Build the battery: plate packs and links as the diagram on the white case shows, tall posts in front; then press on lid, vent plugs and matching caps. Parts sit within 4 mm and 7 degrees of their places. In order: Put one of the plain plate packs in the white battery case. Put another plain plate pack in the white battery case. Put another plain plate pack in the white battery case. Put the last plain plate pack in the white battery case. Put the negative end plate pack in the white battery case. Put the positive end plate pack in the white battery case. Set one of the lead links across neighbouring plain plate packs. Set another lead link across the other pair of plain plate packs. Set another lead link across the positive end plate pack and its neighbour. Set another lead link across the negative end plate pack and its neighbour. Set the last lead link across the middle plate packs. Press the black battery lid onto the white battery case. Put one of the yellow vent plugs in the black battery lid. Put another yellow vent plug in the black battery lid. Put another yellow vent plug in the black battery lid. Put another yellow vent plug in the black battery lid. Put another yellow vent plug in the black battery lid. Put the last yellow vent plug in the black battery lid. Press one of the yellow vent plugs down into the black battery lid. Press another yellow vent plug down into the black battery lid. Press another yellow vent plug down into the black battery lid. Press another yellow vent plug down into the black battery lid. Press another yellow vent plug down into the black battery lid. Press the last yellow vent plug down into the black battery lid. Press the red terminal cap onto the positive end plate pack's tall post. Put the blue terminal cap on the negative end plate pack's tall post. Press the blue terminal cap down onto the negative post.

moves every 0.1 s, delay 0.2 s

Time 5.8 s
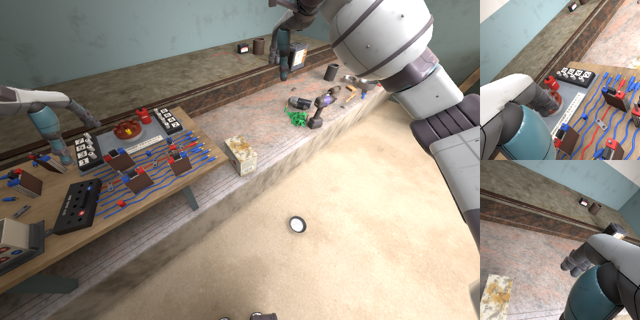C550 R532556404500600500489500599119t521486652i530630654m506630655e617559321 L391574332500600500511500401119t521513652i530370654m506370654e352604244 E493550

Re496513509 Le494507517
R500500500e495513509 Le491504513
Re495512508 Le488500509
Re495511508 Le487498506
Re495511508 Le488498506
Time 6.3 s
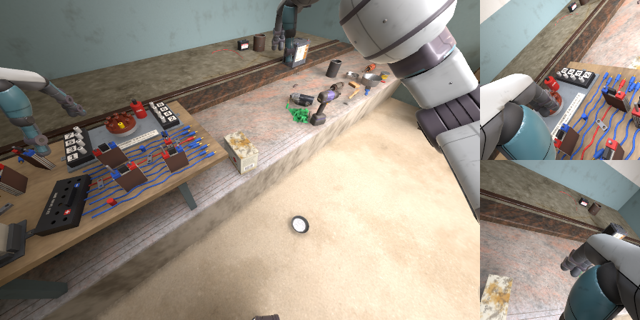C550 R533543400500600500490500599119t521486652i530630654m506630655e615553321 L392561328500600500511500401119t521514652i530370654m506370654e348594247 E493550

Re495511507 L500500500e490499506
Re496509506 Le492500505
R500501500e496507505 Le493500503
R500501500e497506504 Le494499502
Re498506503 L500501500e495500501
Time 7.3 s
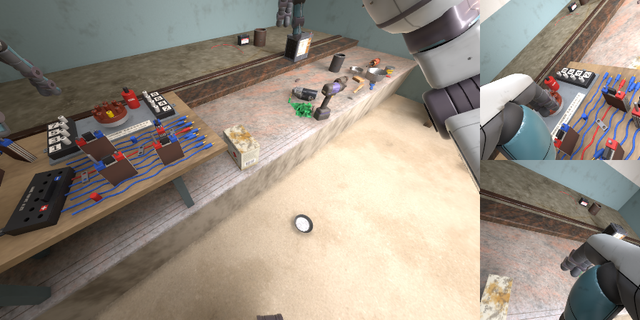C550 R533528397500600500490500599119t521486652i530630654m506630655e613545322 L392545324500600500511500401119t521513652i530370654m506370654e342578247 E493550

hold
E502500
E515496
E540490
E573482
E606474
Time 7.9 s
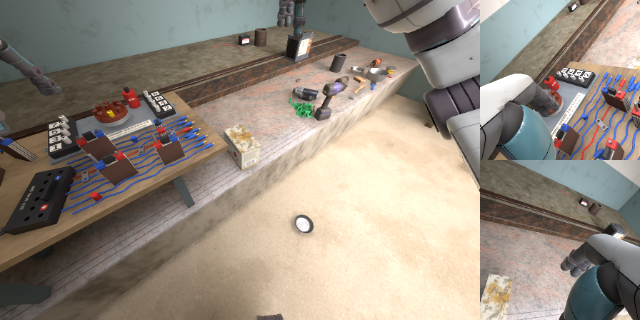C549 R538528395500600500492500600119t521486652i530630654m506630655e615545319 L395546327500600500508500400119t521513652i530370654m506370654e343578251 E495550

E633467
E652462
E660461
E657461
E643465
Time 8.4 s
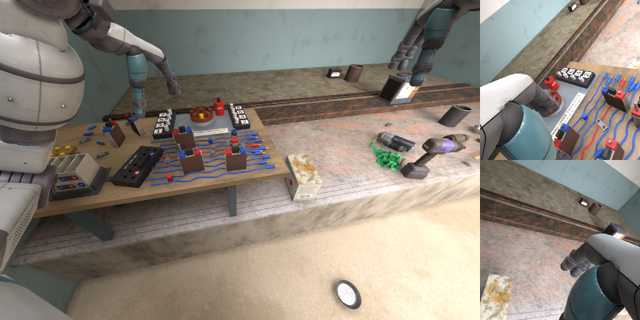C541 R623531343500600500550500587119t521486652i530630654m506630655e644548236 L467549367500600500451500413119t521513652i530370654m506370654e381581333 E529541

E619471
E587479
E552487
hold
hold
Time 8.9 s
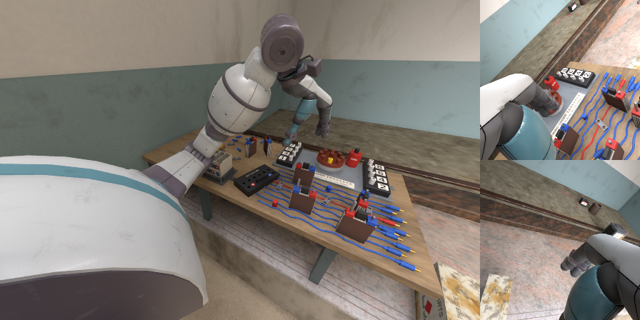C532 R667535241500600500592500538119t521486652i530630654m506630655e618551144 L557552356500600500408500461119t521513652i530370654m506370654e469584382 E567532

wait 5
Li501500500
Li502500500m501500500
Li503500500m502500500
Lm503500500
hold
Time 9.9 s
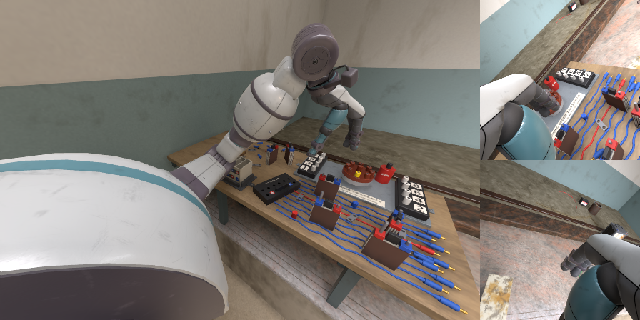C531 R667535232500600500594500533119t521486652i530630654m506630655e613551138 L564552353500600500406500467119t521514652i531371654m506370654e477585383 E570531

hold
Li501500500
hold
L500499500t500498501i500505501m500502500
L500492500t500495501i500508501m500506500e494486506
L500483500t500492501i500510500m500509500e489471511
R500500500 L500472500t500489501i500510500m500510500e488459514
L500464500t500488501i500510500m500511500e492454513
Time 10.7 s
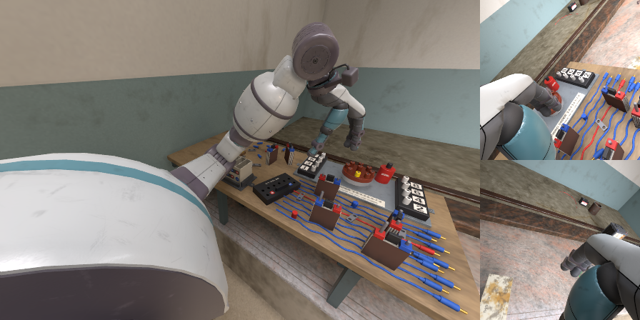C531 R667535232500600500594500533119t521486652i530630654m506630655e613551138 L565550353500600500406500467115t521511652i533377655m509374654e475579386 E570531

L500458501i500511500m500511500e500458510
L500456502t500496499i500511500m500511500
L500454504t500499498i500511500m500511500e518470503
L501453506500501500500t500496499i500511500m500511500e512462503
L500451511t500492500i500511500m500511500e502458504
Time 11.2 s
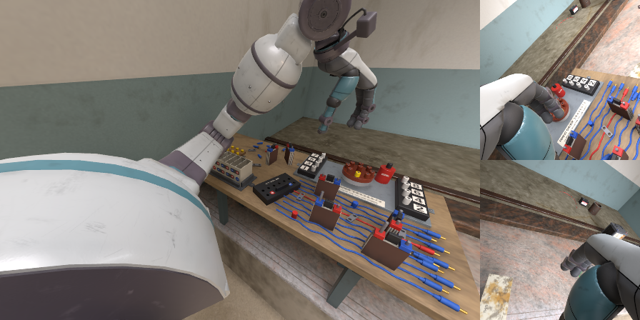C531 R667535232500600500594500533119t521486652i530630654m506630655e613551138 L565529353500600500406500467083t522497654i533396655m509392654e479559390 E570531

L500451516501502499500t500490500i500511500m500511500e500458502
L500455524501503499500t500489500i500511500m500511500e495462501
Re500499499 L501460533502504499500t500490500i500511500m500511500e486464501
Re500500499 L502467541502504499500t500490500i500507500m500511500e478467501
L502475547503504499500t500489500i500505500m500506500e476473500
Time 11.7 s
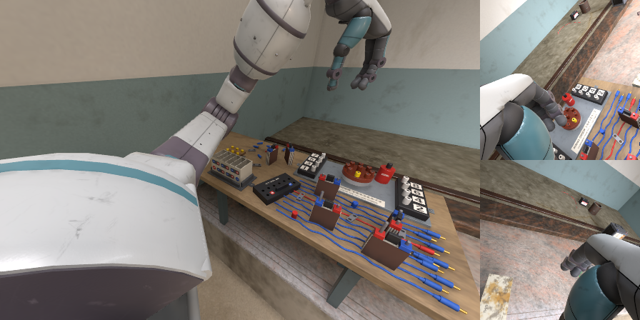C531 R667535232500600500594500533119t521486652i530630654m506630655e613552138 L565507362500600502405500470056t522486654i533411655m509408655e478539391 E570531

L502481551503505499500t500489500i500504500m500505500e479481500
L502488552503505499500t500489500m500504500e488491500
L502493553503505499500t500497500i500501500m500501500e496498500
L503498554504506499500t500490498i500506499m500506498
L504501554504506499500t500498500i500501500m500501500
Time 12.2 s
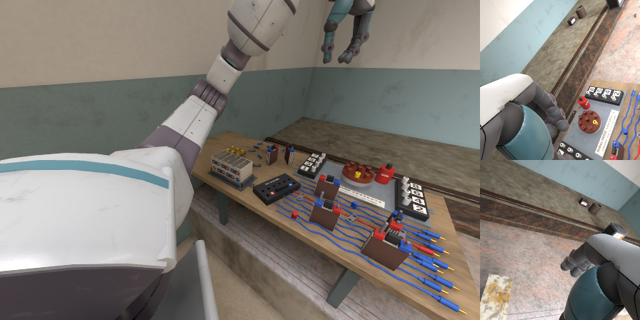C531 R667536232500600500594500533119t521486652i530630654m506630655e613552137 L566496389500600506402502479030t522470654i533419655m509418655e471530391 E570531

L503504554504505499500t500496500
L503507553504505499500t501490498i499503499m500504499
L503511552504505500500t500498500i500498500m500499500e501499500
L503516551504505500500
L503521550504505499500
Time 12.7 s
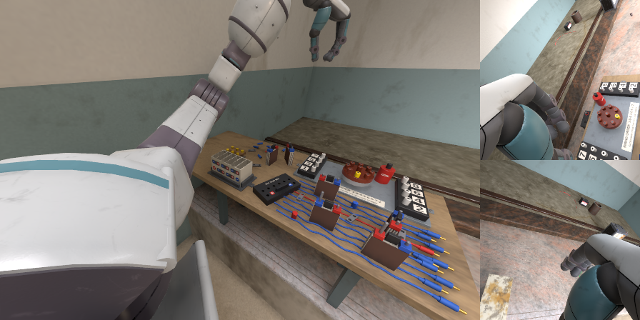C531 R667536232500600500594500533119t521486652i530630654m506630655e613552137 L568498417502599511401503489017t522460652i533423654m509422653e473530391 E570531

L503528547503505499500
L503533543503504499500
L502539538503503500500
L501543532503503500500
L501547525502503499500
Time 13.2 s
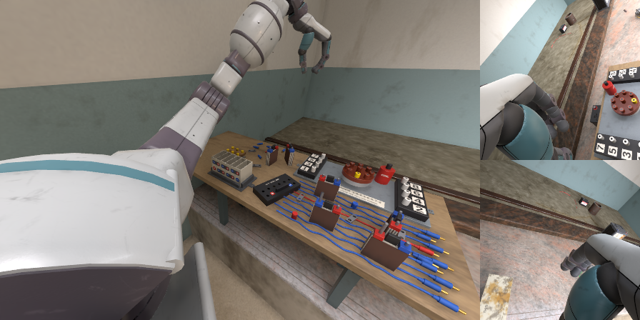C531 R667536232500600500594500533119t521486652i530630654m506630655e613552137 L569512441504599515400505497024t522464653i533420654m509419654e472534391 E570531

L501550520502502499500
L500552515
L500553511501501500500
L500553508
L500553506
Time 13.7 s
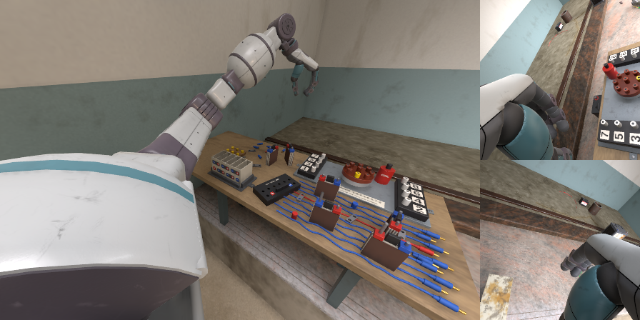C531 R667536232500600500594500533119t521486652i530630654m506630655e613552137 L570535450505598517400505500024t522464653i533420654m509419654e462544392 E570531

L500554504
L500554502
L500554502
L501554501
L500550501e483502498
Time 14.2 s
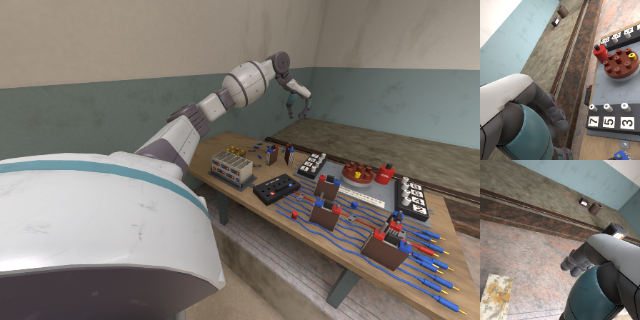C531 R667536232500600500594500533119t521486652i530630654m506630655e613552137 L570563452505598517400505501024t522464653i533420654m509419654e451550391 E570531

L500543500
L499532500
L500522499
L500514500
hold
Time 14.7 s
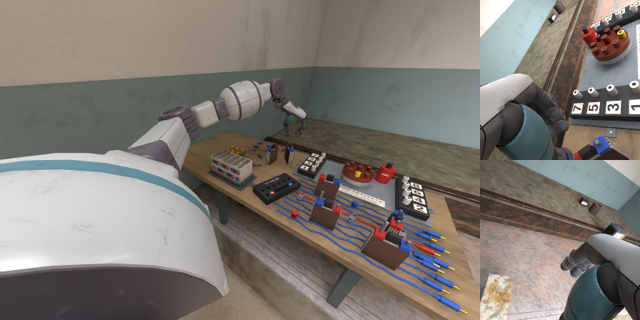C531 R667535232500600500594500533119t521486652i530630654m506630655e613551137 L570584452505598517400505501024t522464653i533419654m509419654e445550390 E570531

hold
hold
L499505500
L498510500
L498514500
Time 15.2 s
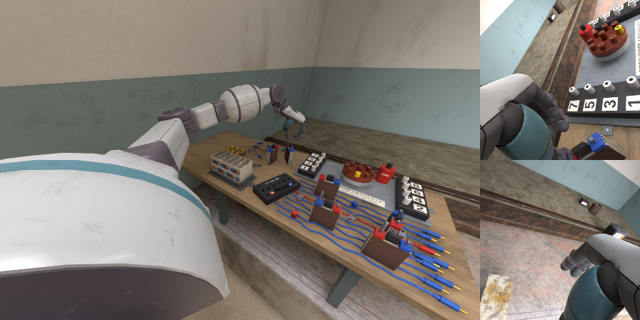C531 R667535232500600500594500533119t521486652i530630654m506630655e613551137 L570587453505598517400505501024t522464653i533419654m509419654e445550390 E570531

L499515501
L500515501
L501514500
L501511500
L500507500
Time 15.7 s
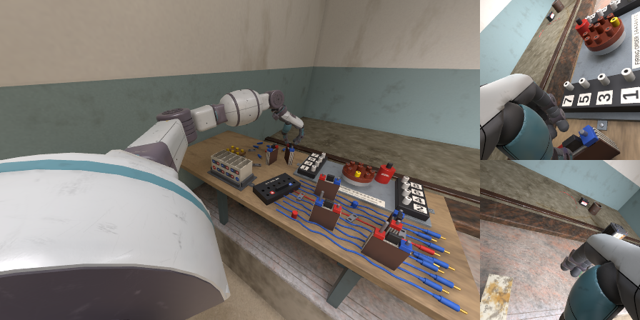C531 R667535232500600500594500533119t521486652i530630654m506630655e613551137 L569595453505598517400505501024t522464653i533419654m509419654e444551390 E570531

L500503500
hold
hold
Lt500497500i500503500m500503500
Lt500496500i500504500m500504500
Lt500496500i500504500m500504500
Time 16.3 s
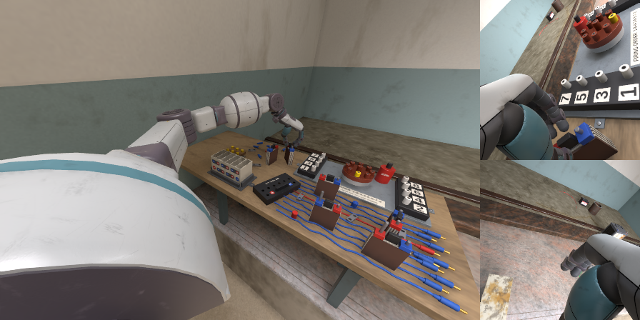C531 R667535232500600500594500533119t521486652i530630654m506630655e613551137 L569597453505598517400505501022t522463653i533421654m509421654e444551390 E570531

Lt500496500i500505500m500504500
Lt499496500i500505500m500504500
Lt499496500i500505500m500504500
Lt500496500i500505500m500504500
Lt500501500i500505500m500504500
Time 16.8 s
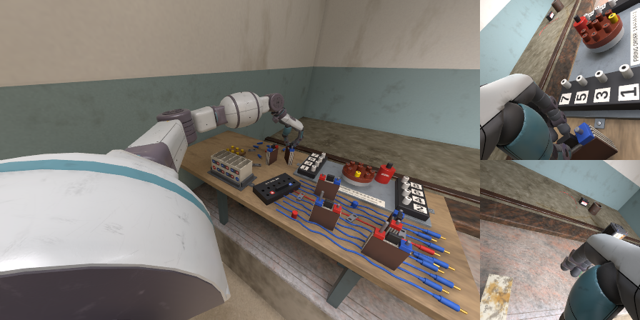C531 R667535232500600500594500533119t521486652i530630654m506630655e613551137 L569597453505598517400505501010t521458653i533427655m509426654e444551390 E570531

Li500503500m500504500
Li500500499m500504500
Lm500504500
Li500499500m500505500
Lt501490497i499506499m500503498
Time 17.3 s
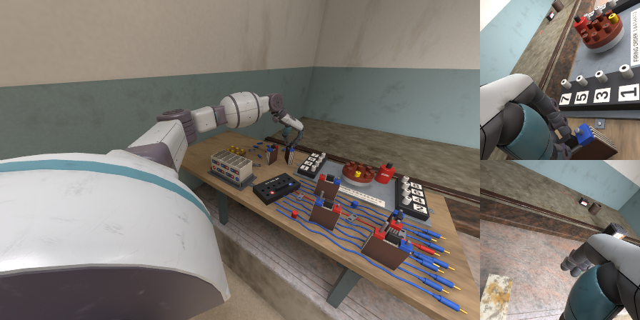C531 R667535232500600500594500533119t521486652i530630654m506630655e613551137 L570596453505598517400505501008t521459653i534430654m509432654e444551390 E570531

Lt502481494i498510497m500506496
Lt503474490i498513495m499509494
Lt503476491
L500498499t503476491i498512495
L499496499m499510494
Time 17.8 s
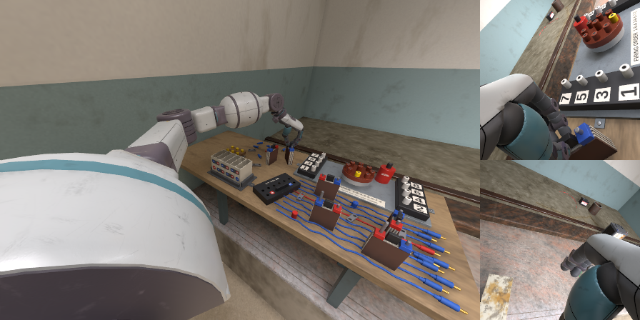C531 R667535232500600500594500533119t521486652i530630654m506630655e613551137 L569597453505598517400505501003t521455652i534431654m509433654e444551390 E570531

L500493499t503475490i497513495m499511494
L500489500t503474490
L500488500
hold
L499494499
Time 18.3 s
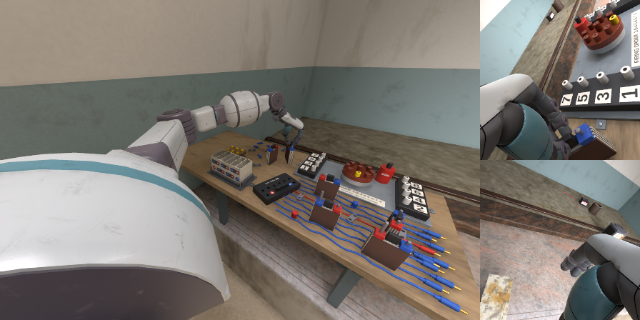C531 R667535232500600500594500533119t521486652i530630654m506630655e613551137 L569594453505598517400505501002t521455652i534431654m509434653e444551390 E570531

hold
hold
hold
L500492499
L500486499
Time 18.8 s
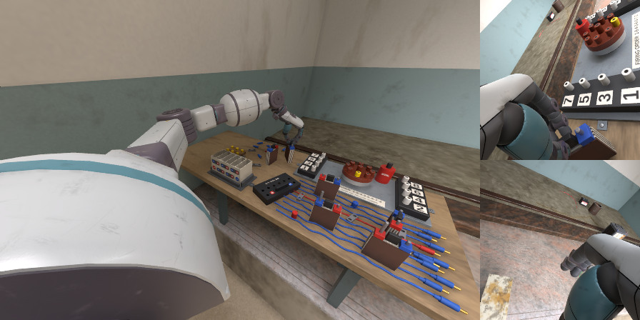C531 R667535232500600500594500533119t521486652i530630654m506630655e613551137 L569593453505598517400505501002t521455652i534431654m509434653e444551390 E570531

L500477499
L498470499500501500500
L496461498i496514494m499510495
L491456495500502500500
L482456490500504500500
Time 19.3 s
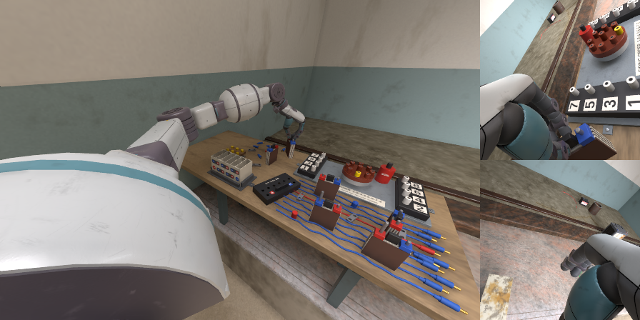C531 R667535232500600500594500533119t521486652i530630654m506630655e613551137 L568580452506598517400505502002t521455652i533431654m509434653e445549390 E570531

L471459486500507500500
L461467482499509500500
L455475479499511500500
L452483478499512500500
L452488477499512500500e454476484
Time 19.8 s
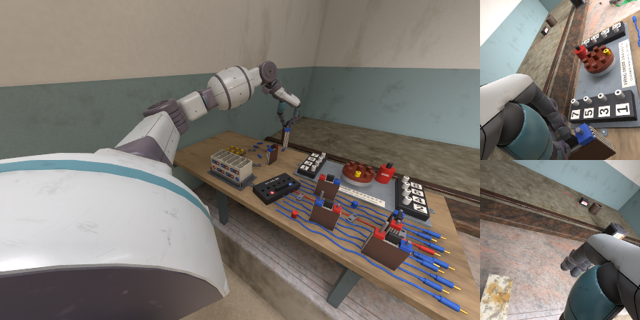C531 R667535232500600500594500533119t521486652i530630654m506630655e613551137 L554564445508598517401505515002t521455652i533431654m509434653e432541388 E570531

L451492477498512501500e457478482
L451493477498512501500e458481480
L451494477498512501500e459482478
L450495476498512500500e463484479
L450497476498512501500
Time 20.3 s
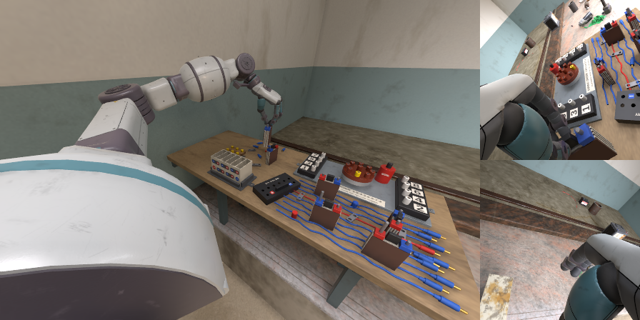C531 R667535232500600500594500533119t521486652i530630654m506630655e613551137 L527560433511598514407505537002t521455652i533431654m509434653e409529378 E570531

L450498477498512501500
L451499477498512501500
L452499478498512500500
L457500480498510501500
L465502483498508501500
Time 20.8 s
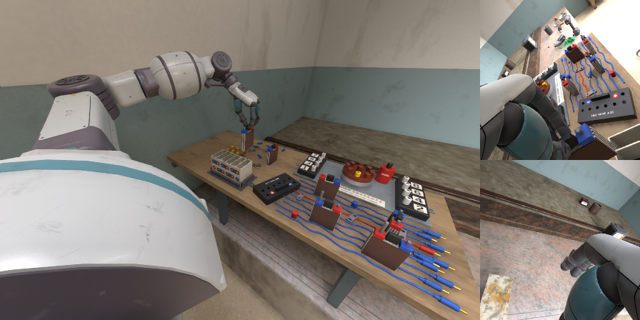C531 R667535232500600500594500533119t521486652i530630654m506630655e613551137 L502560421514599510417506555002t521455652i533431654m509433654e391524366 E570531

L476504488499506501500
L485505493499504501500
L493504497499502501500
hold
hold
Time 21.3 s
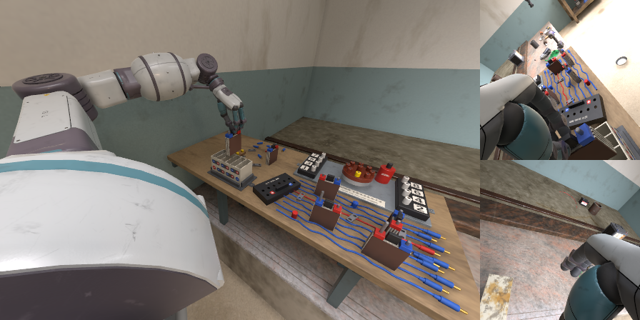C531 R667535232500600500594500533119t521486652i530630654m506630655e613551137 L493562417514599508421506561002t521455652i533431654m509433654e384523360 E570531

hold
L500498499
hold
L500501499t503476491i498515494
L500505499
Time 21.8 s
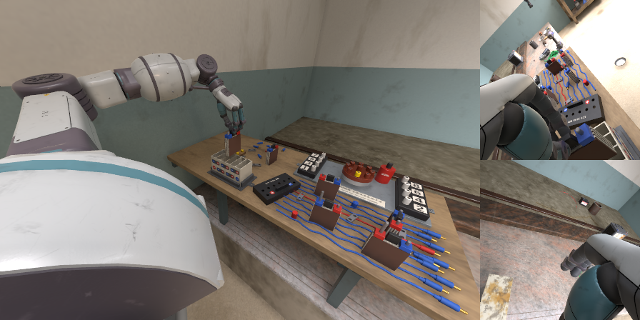C531 R667535232500600500594500533119t521486652i530630654m506630655e613551137 L493563417514599508421506561002t521455652i533431654m509433654e384523360 E570531

L500510498
L500513498
L500514499500501500500
L500513499
L500511499
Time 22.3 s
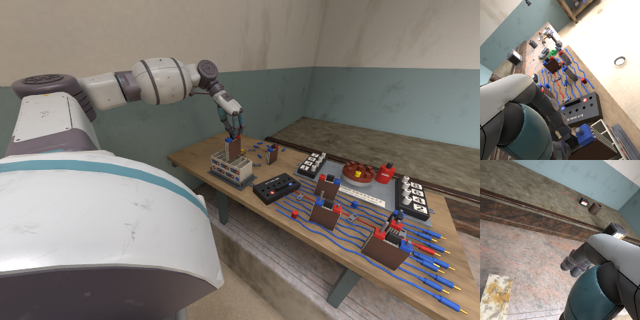C531 R667535232500600500594500533119t521486652i530630654m506630655e613551137 L493570416514599508421506562002t521455652i533431654m509433654e384523360 E570531

L500509499
L500506500
L500502500
hold
hold
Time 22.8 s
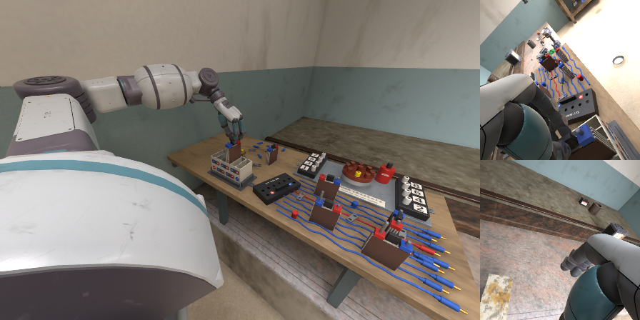C531 R667535232500600500594500533119t521486652i530630654m506630655e613551137 L493574416514599508422506562002t521455652i533431654m509433654e384524360 E570531

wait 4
L499497499
hold
hold
hold
L500505500
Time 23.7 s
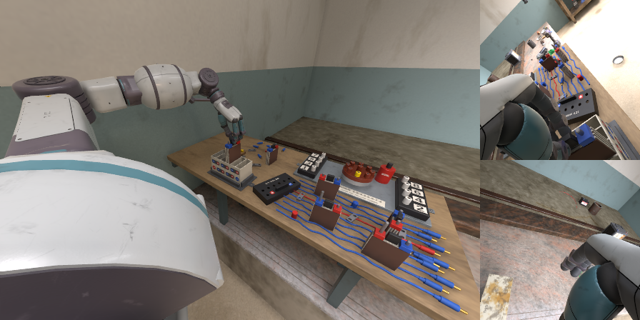C531 R667535232500600500594500533119t521486652i530630654m506630655e613551137 L493574416514599508422506562002t521455652i533431654m509433654e384524360 E570531

L500513500
L500522501499500501500
L500526501
L500529500
L500527499
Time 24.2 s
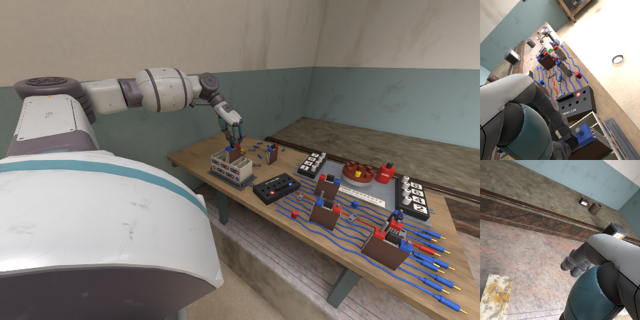C531 R667535232500600500594500533119t521486652i530630654m506630655e613551137 L493581417513599507422506562002t521455652i533431654m509434654e384525360 E570531

L500521499
L500515500
L500509500
L500505499
L500501499
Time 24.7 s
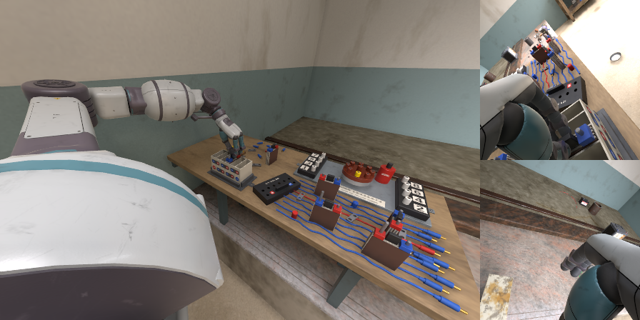C531 R667535232500600500594500533119t521486652i530630654m506630655e613551137 L493593417513599507422506562002t521455652i533431654m509433654e385526361 E570531

L500499499
hold
hold
L500500500t501487496i499508497m499505498
Lt499500500i500501500m500501500
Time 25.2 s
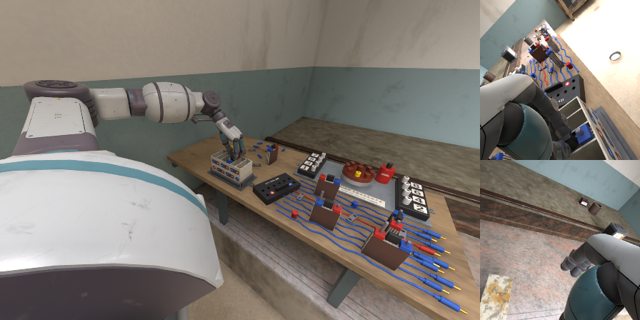C531 R667535232500600500594500533119t521486652i530630654m506630655e613551137 L493594417513599507422506562002t521455652i533431654m509433654e385526361 E570531

Lt500501500i500499500m500499500
L500500500
Lt500500499i500499499m500499499
Li500499500m500499500
Lt500504500i499496500m500496500
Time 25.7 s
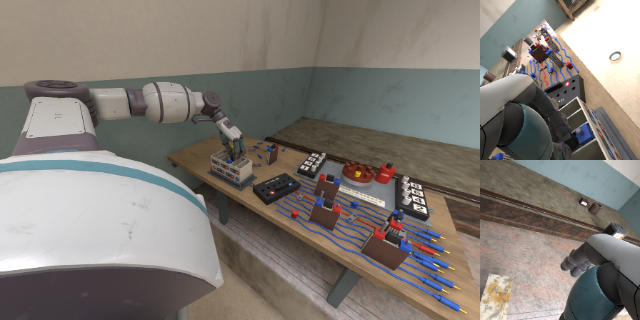C531 R667535232500600500594500533119t521486652i530630654m506630655e613551137 L493594417513599507422506562006t521458653i534430655m509432654e385526361 E570531

Li499496500m500495500
Lt500503500
Lt500500501i500498500m500496500
L500498500
L500494500
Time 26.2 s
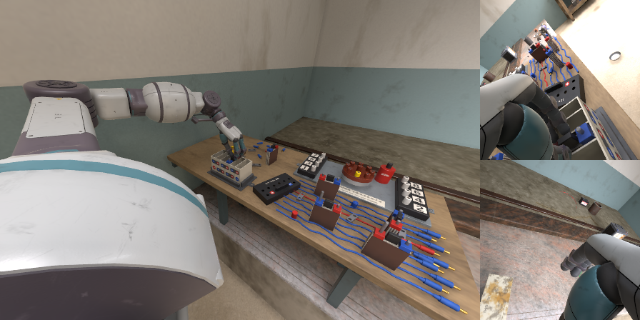C531 R667535232500600500594500533119t521486652i530630654m506630655e613551137 L493594417513599507422506562015t521461653i533425654m509427654e385526361 E570531

L500489500m500499501
L500485500
L504484503
L512487508
L521491514500501500500
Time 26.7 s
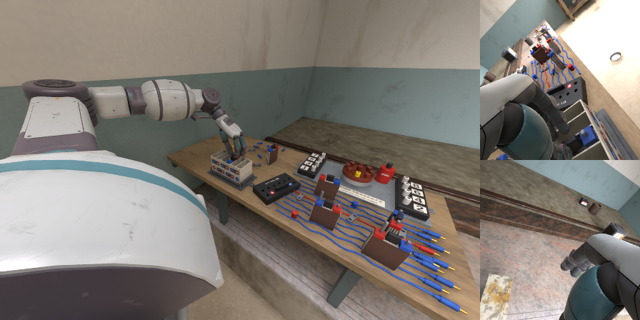C531 R667535232500600500594500533119t521486652i530630654m506630655e613551137 L493589417513599507422506562016t521460654i533425655m509424655e385526361 E570531

L529495518500502500500
L535497522501502499500
L539497525501502499500
L540497526501502500500
L541499526502502500500
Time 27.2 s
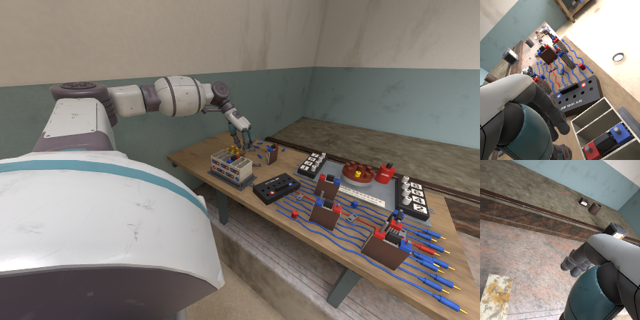C531 R667535232500600500594500533119t521486652i530630654m506630655e613551137 L506586425514599507423506564016t521460654i533425655m509424655e399530372 E570531

L541500526502502499500
L541500526
L540500526501502500500
L541501526502502500500
L538502524502502500500
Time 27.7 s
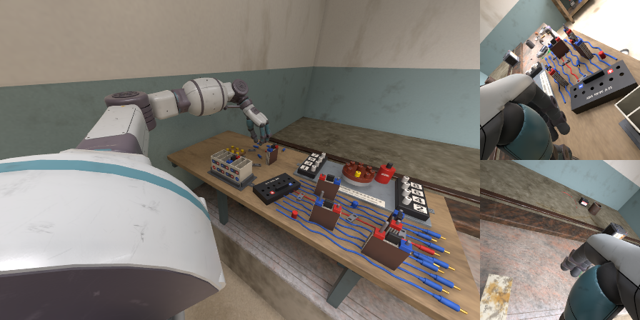C531 R667535232500600500594500533119t521486652i530630654m506630655e613551137 L529585440515599507426506567016t521460654i533425655m509424655e422539384 E570531

L532503521502501499500
L524503516502501499500
L516504511
L510503506
L504501503501500500500
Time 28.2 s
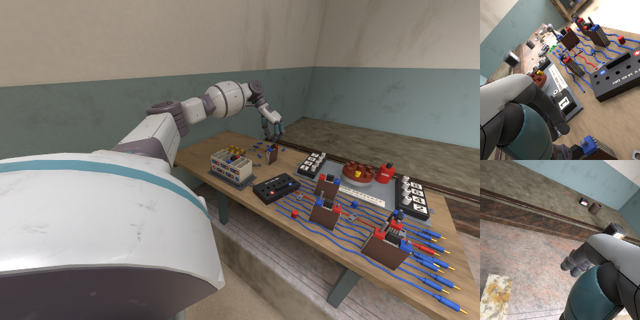C531 R667535232500600500594500533119t521486652i530630654m506630655e613551137 L544587449516598508428506569016t521460654i533425655m509424655e441546390 E570531

hold
hold
hold
hold
hold
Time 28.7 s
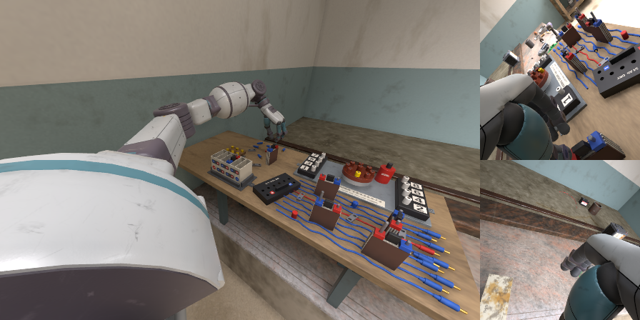C531 R667535232500600500594500533119t521486652i530630654m506630655e613551137 L546587450516598509428505569016t521460654i533425655m509424655e443546390 E570531

L500501501
hold
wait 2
L501504500t500503500i501497500m500497500
L501509500t500504500i501495500m500496500
L501514500
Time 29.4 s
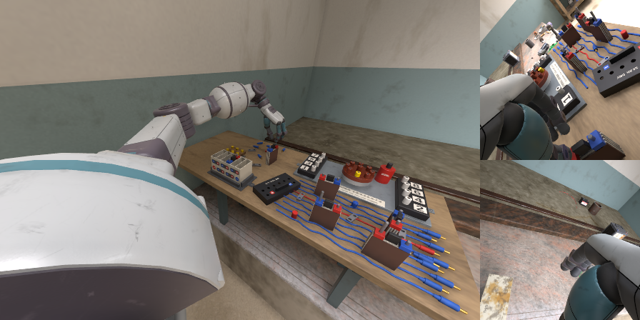C531 R667535232500600500594500533119t521486652i530630654m506630655e613551137 L546588451516598509428505569016t521461654i533424654m509424655e443546390 E570531

L500516500
L500515500
L500513500
L500510500
L500507500
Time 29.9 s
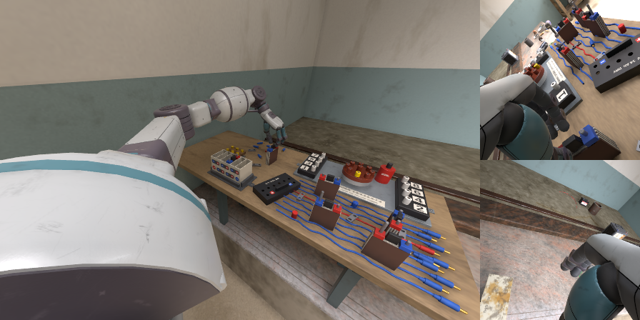C531 R667535232500600500594500533119t521486652i530630654m506630655e613551137 L546595451516598509428505569024t521464654i534420655m509420655e443547390 E570531

L500503500
hold
hold
Lt500496500i500502500m500502500
Lt500493500i500505500m500506500
hold
